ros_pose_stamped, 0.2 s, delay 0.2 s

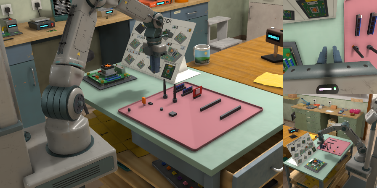R 570 195 94, 0 0 -100, 8 -100 0, 16. Base. Camera -265 -983 626, 49 77 -41, 83 -56 -6
pose: {position: {x: 0.5699, y: 0.1952, z: 0.0937}, orientation: {x: -0.999, y: -0.041, z: -0.001, w: 0.001}}
gripper: {position: 0.0163}
base: {forward: 0.0000, left: 0.0000, turn_left: 0.000}

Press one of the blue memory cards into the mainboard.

pose: {position: {x: 0.6133, y: 0.0931, z: 0.0800}, orientation: {x: -0.999, y: -0.052, z: -0.002, w: 0.000}}
base: {forward: 0.0001, left: 0.0000, turn_left: 0.000}
